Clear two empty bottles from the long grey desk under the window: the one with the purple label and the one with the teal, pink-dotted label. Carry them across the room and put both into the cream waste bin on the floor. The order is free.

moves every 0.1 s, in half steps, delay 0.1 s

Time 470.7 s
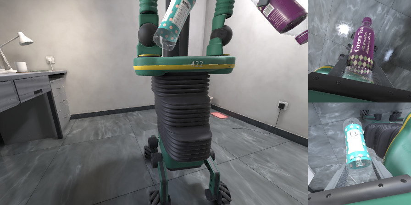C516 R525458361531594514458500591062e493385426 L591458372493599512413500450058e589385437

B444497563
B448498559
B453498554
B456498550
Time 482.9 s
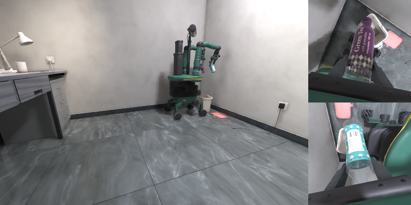C516 R721510782483594530414500450062e659433740 L701506842489599492560500420058e633433833

R505584558504514500500
R505588563506516499500
R506588564506516499500
R506590564506516499500
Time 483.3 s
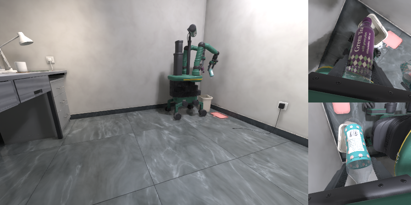C516 R722528794485592535409500459062e668434743 L701506843489599492560500420058e633433832

R505590563506516499500
R505590563506516499500
R507588562506516499500
R507590562506516499500
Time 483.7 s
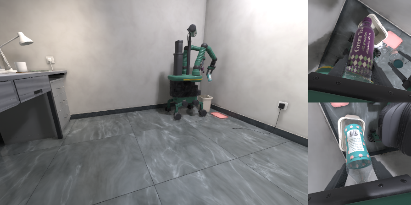C516 R723545806487591539405501468062e677437747 L701506843489599492560500420058e633433832

R508588563507516501500
R506588564507516501500
R508588563506516499500
R507590562506516499500
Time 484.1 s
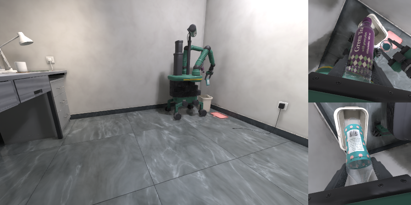C516 R725565820490589544402500478062e692446755 L701506843489599492560500420058e633433832

R508590563506516499500
R508588563506516499500
R507588562506516499500
R506592555506514499500
